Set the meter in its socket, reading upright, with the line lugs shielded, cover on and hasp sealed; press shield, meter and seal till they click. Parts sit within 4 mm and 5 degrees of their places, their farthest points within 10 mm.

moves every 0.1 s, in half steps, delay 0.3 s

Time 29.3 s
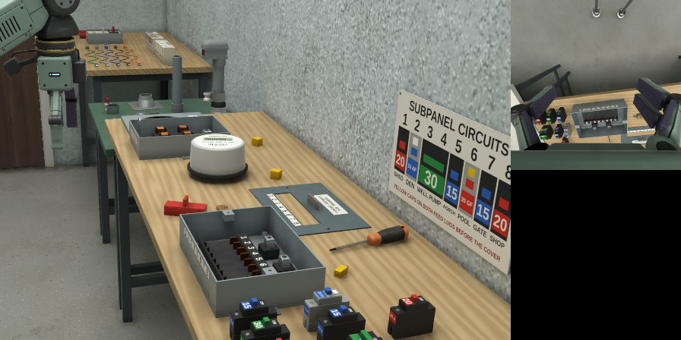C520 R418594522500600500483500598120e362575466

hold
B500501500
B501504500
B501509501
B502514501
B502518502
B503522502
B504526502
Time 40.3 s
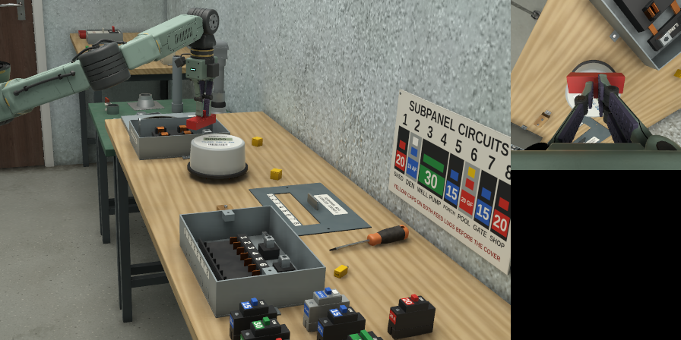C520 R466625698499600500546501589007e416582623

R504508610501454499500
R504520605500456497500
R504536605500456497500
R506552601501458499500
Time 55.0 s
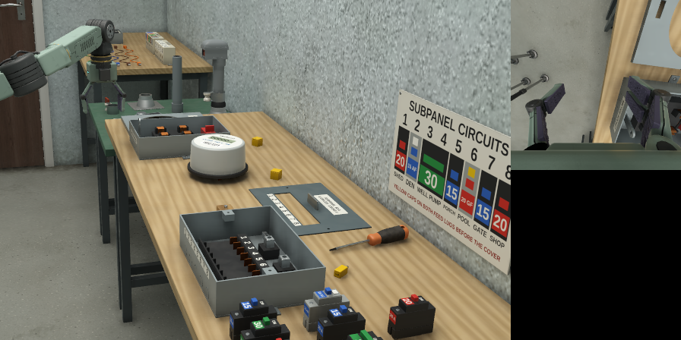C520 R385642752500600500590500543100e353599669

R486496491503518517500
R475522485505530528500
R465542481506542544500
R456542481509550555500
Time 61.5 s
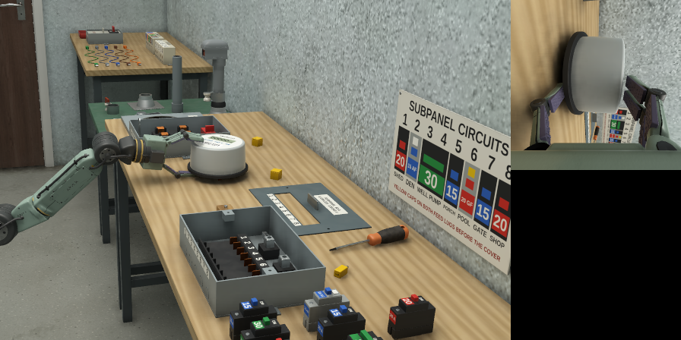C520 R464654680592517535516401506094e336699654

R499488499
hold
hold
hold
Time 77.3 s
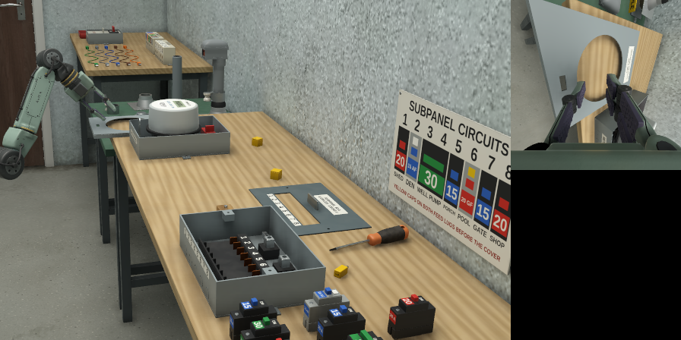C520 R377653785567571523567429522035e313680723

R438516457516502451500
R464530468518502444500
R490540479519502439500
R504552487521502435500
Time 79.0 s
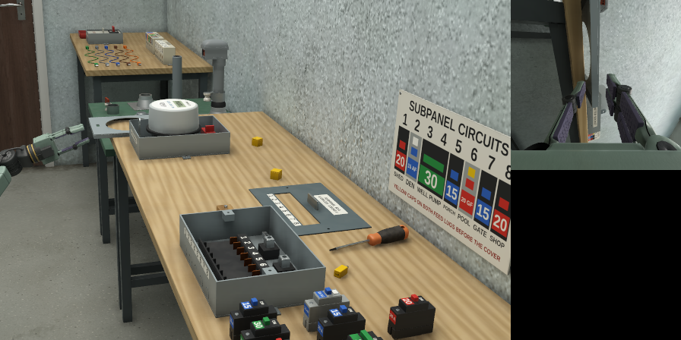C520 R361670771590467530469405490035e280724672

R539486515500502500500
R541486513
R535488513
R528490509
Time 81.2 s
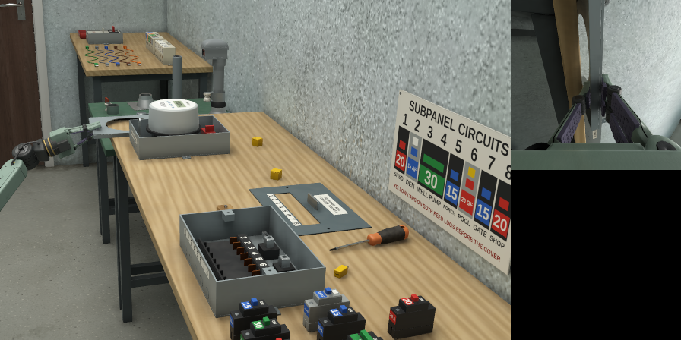C520 R373666775590467529469406490013e288721679

R500460500
R500444500
R500420500
R500402500
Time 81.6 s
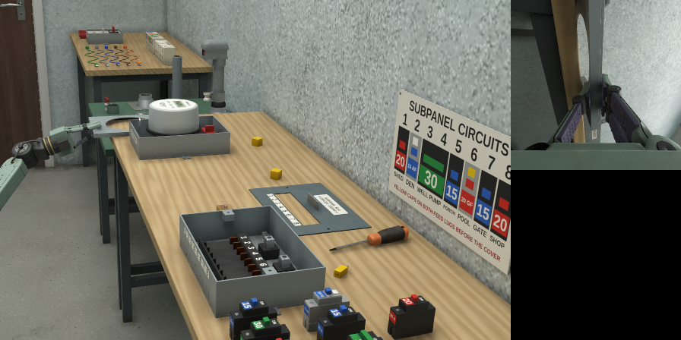C520 R373665775590469529470405491012e289721680

R500386497506500492500
R500384497
R501394496
R504408493
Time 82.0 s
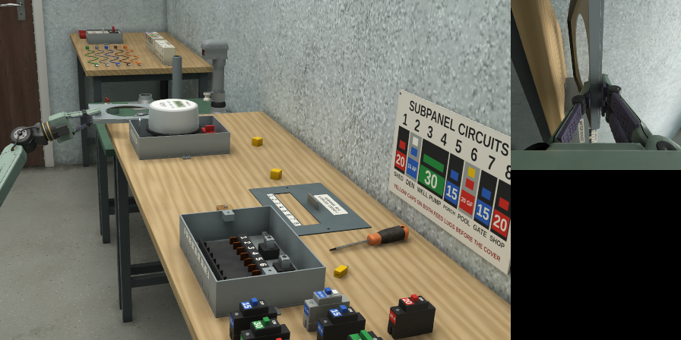C520 R374651775591470530471405492012e293718685

R516430482
R529452467
R546476447e522502479
R559488432e519508465
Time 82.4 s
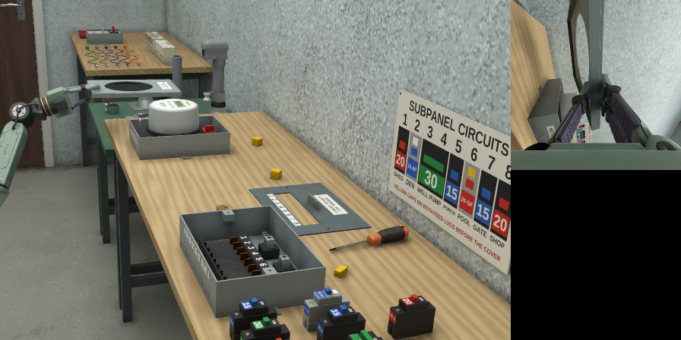C520 R374630775590469530470405491012e300712694

R571496418
R572498416
R575498413504504496500
R576496412
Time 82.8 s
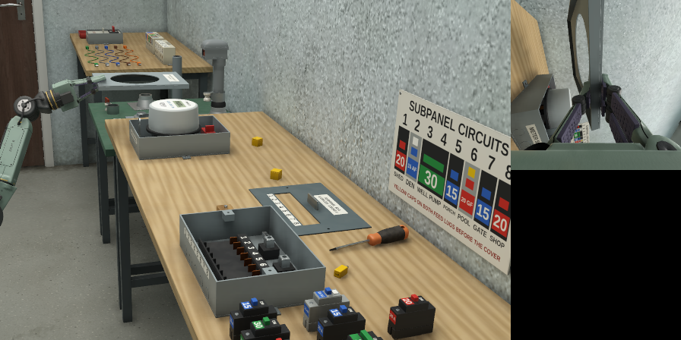C520 R382624765590468530470405491012e305712692

R576496412
R573498415
R571496418504502496500
R566496422
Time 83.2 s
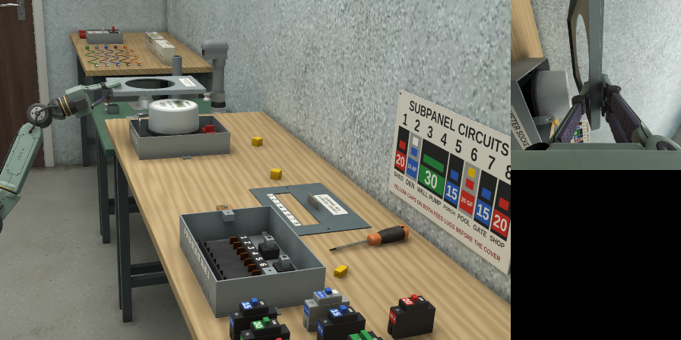C520 R398624748590468530469405490012e308713684

R552496439
R537500455
R522506473
R510510487
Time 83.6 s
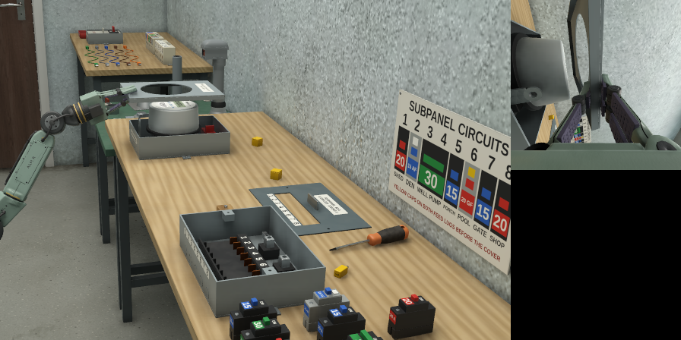C520 R412624731590467530469405490012e312713677

R503508494
hold
R499496499501498496500
hold
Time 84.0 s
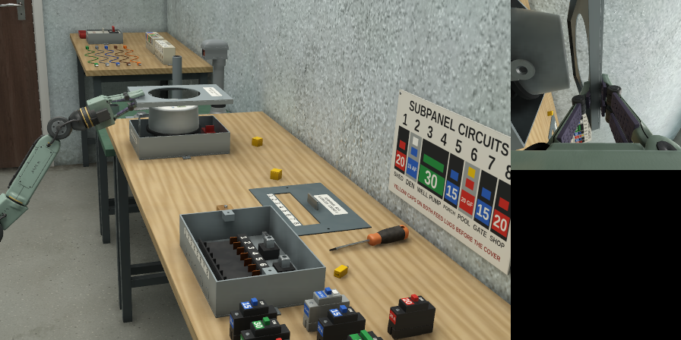C520 R418626725590467529469405490012e313714674

hold
R500500497506500494500
R499504499506498494500
R499514499503498497500
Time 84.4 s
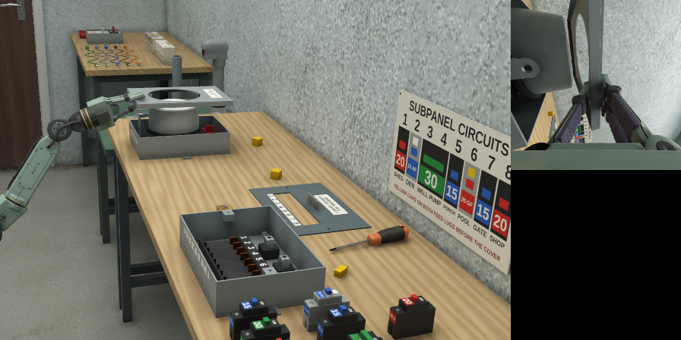C520 R418626725590468530469405490012e313714673

R499522499501498501500
R500532500501500504500
R500532500501500504500
R500532500500500503500e489508489
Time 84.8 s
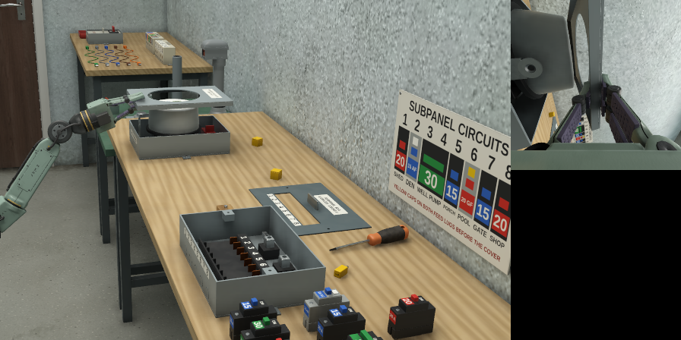C520 R418628725589467531469406489012e311715673

R500532500500500503500e490508487
R500530497e486508491
R499526499e480506497
R499524499e482506495
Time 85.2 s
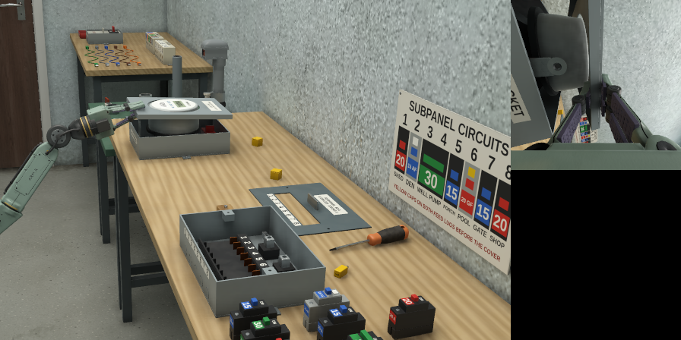C520 R418635725591473532475404490012e309716671

R501524499501500499500e483506497
R500518500
R500512500
R500508500
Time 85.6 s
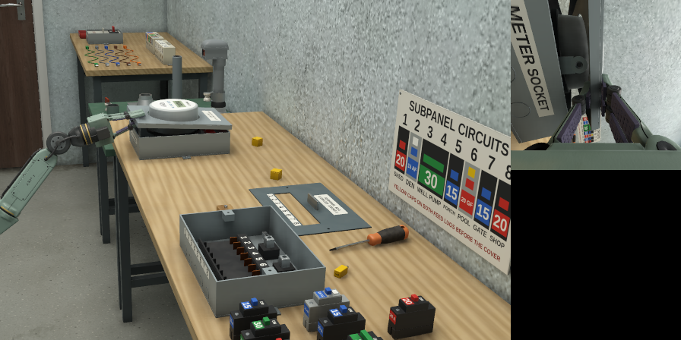C520 R418642725592475531476403491012e305718669

hold
hold
R499500499500498500513
hold
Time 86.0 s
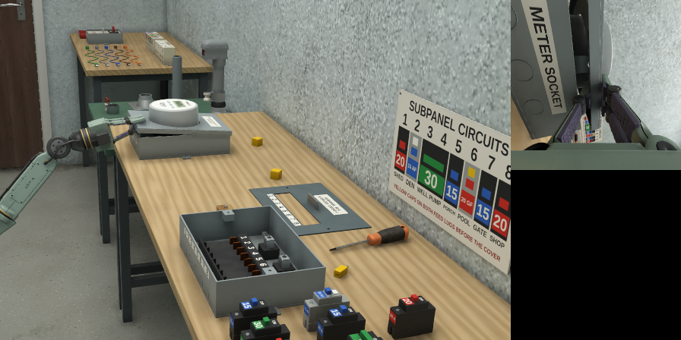C520 R418645725592476531477403492012e304719669

hold
hold
hold
hold
R503508500
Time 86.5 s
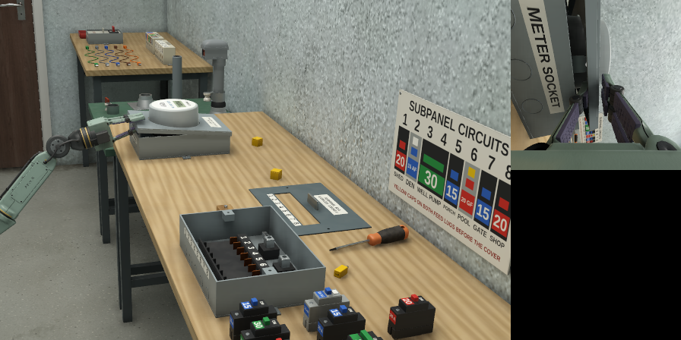C520 R417644725592476532477403492022e304719669

R499504499499502501500
R494502497497502506500
R490502496496502513500
R487502493493500521500
R485502496493500527500
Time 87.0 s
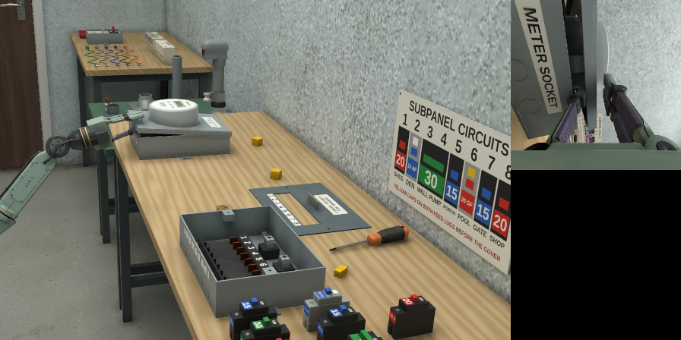C520 R417643725592476532477403492025e304719669

R483500494490500530500
R483498497490500530500
R486498494490500530500
R487498496491500528500
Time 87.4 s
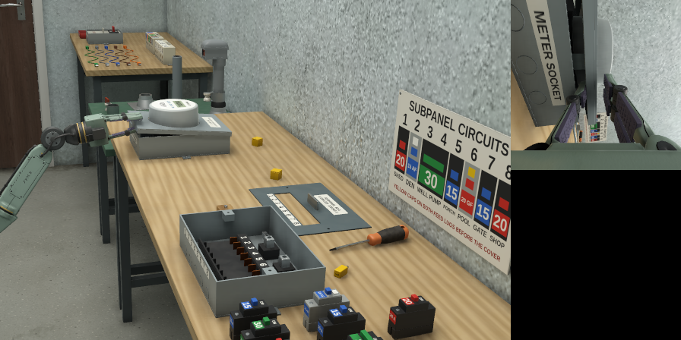C520 R415644724594489532490401496026e307717670

R490498496493500524500
R492500497494500520500
R494506497496500513500
R497516500
